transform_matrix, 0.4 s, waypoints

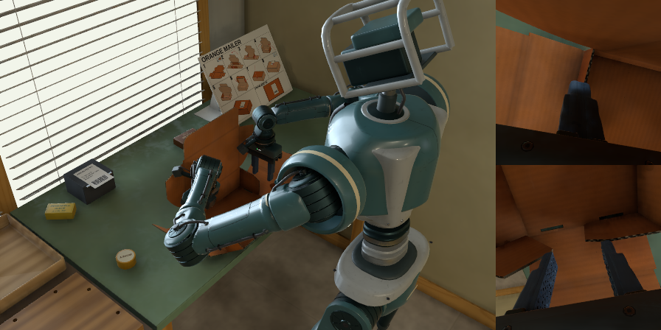R 461 -142 97, 1 0 -100, 100 2 1, 48. L 505 129 88, 32 0 -95, 1 -100 0, 0. Base. Camera -378 972 1165, 50 -62 -60, -78 -63 0
right matrix: -0.016 1.000 0.008 0.461 1.000 0.016 -0.002 -0.142 -0.002 0.008 -1.000 0.097; gripper: 0.048
left matrix: 0.948 0.014 0.319 0.505 0.014 -1.000 0.003 0.129 0.319 0.002 -0.948 0.088; gripper: 0.000
base: 0.000 0.000 0.000

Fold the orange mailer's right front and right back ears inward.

right matrix: -0.007 1.000 0.009 0.417 1.000 0.007 -0.003 -0.141 -0.003 0.009 -1.000 0.134
left matrix: 0.950 0.013 0.312 0.504 0.012 -1.000 0.006 0.129 0.312 -0.001 -0.950 0.082; gripper: 0.001
